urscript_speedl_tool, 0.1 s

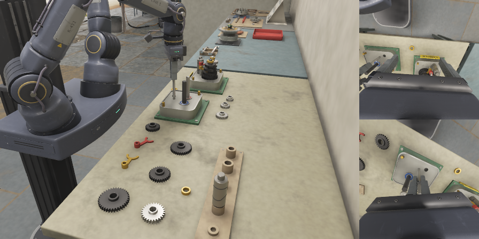R -22 368 994, 0 100 0, -23 0 97, 9. L -45 290 1226, 0 100 0, 29 0 96, 110. Base. Camera 1358, 0 49 87, 100 0 0

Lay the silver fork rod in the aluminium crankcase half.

speedl(in_tool([-0.002, -0.001, 0.037, 0.00, 0.00, 0.00]), a=5) # right
rq_move(255) # right
speedl(in_tool([0.000, 0.000, 0.000, 0.00, 0.00, 0.00]), a=5) # left
rq_move(0) # left
set_base([0.000, 0.000, 0.00])
